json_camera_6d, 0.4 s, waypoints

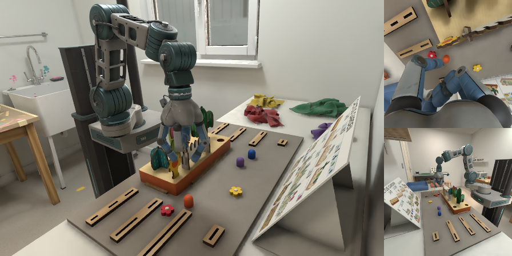R -21 77 654, 5 96 29, 98 1 -21, 38, tips 0 -29 158, -23 0 96, 0 28 157, 17 0 125. Base. Camera 477, -6 -92 -39
{"arm": {"position": [-0.021, 0.077, 0.654], "rotation": [0.204, -0.294, 0.934, 0.978, 0.010, -0.210], "gripper": 0.038, "thumb": [0.000, -0.029, 0.158], "index": [-0.023, 0.000, 0.096], "middle": [0.000, 0.028, 0.157], "ring": [0.017, 0.000, 0.125]}, "base": [0.000, 0.000, 0.000]}

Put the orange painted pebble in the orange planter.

{"arm": {"position": [-0.014, 0.157, 0.652], "rotation": [0.103, -0.262, 0.960, 0.994, -0.017, -0.112], "gripper": 0.038, "thumb": [0.000, -0.029, 0.158], "index": [-0.023, 0.000, 0.099], "middle": [0.000, 0.028, 0.157], "ring": [0.020, 0.000, 0.121]}, "base": [0.000, 0.000, 0.000]}
